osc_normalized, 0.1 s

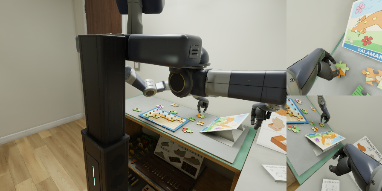R 403 -410 190, 3 2 -100, 91 42 4, 12, tips 15 28 125, 15 66 126, 6 44 74, -10 40 66, -21 39 60. L 681 -75 57, 3 -2 -100, -87 50 -4, 13, tips 15 -27 125, 15 -66 126, 7 -44 74, -10 -40 66, -21 -39 59. Base. Camera -398 -443 518, 71 63 -32, 68 -74 4

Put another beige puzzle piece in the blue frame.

[0.000, 0.000, 0.000, 0.000, 0.000, 0.000, 0.75, 0.000, 0.000, 0.000, 0.000, 0.000, 0.000, 0.000, 0.000, 0.000, 0.000, 0.000, 0.000, 0.000, 0.000, 0.000, -0.002, -0.001, -0.003, 0.000, 0.000, 0.000, 0.74, 0.000, 0.000, 0.000, 0.000, 0.000, 0.000, 0.000, 0.000, 0.000, 0.000, 0.000, 0.000, 0.000, 0.000, 0.000, 0.000, 0.000, 0.000]
